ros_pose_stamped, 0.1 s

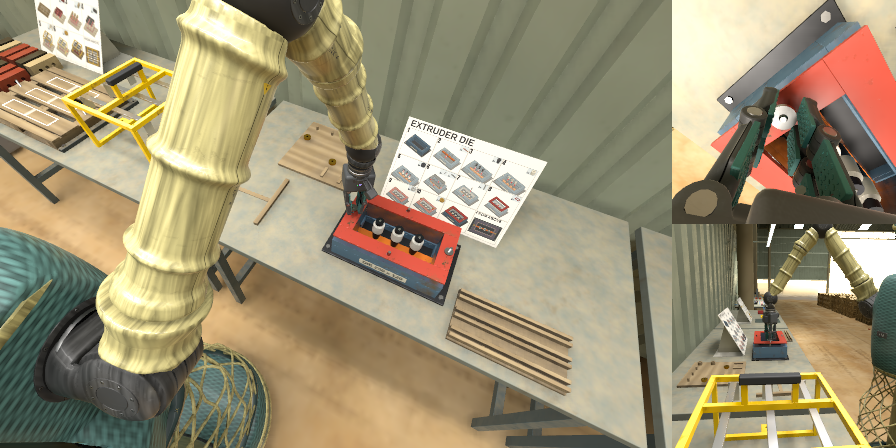R 610 -468 140, 0 0 -100, 34 -94 0, 21. Base. Camera 28 -498 863, 57 8 -82, 21 -98 5
pose: {position: {x: 0.6103, y: -0.4684, z: 0.1403}, orientation: {x: 0.985, y: 0.171, z: -0.001, w: 0.002}}
gripper: {position: 0.0212}
base: {forward: 0.0000, left: 0.0000, turn_left: 0.000}

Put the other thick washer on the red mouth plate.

pose: {position: {x: 0.6103, y: -0.4686, z: 0.1285}, orientation: {x: 0.985, y: 0.171, z: 0.000, w: 0.002}}
gripper: {position: 0.0005}
